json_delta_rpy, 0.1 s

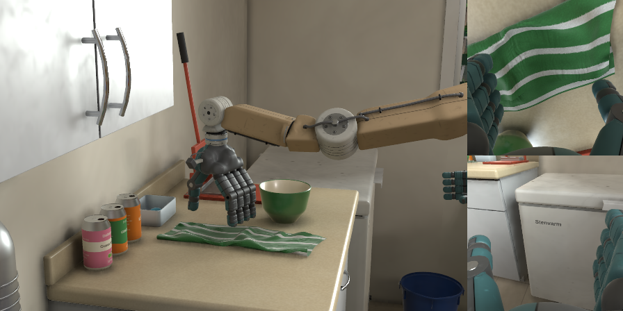R 596 -352 849, 52 84 -13, 85 -53 -2, 156, tips 0 -96 181, 43 93 184, 14 93 184, -14 93 184, -43 93 184. L 522 700 986, -1 0 -100, 92 39 -1, 140, tips 0 84 181, 43 -82 184, 14 -82 184, -14 -82 184, -43 -82 184. Camera -901 1495 1521, 84 -50 -23, -51 -86 0

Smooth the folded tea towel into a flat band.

{"left": {"thumb": {"thumb_x": 0.0, "thumb_y": 0.9, "thumb_z": 0.2}}}
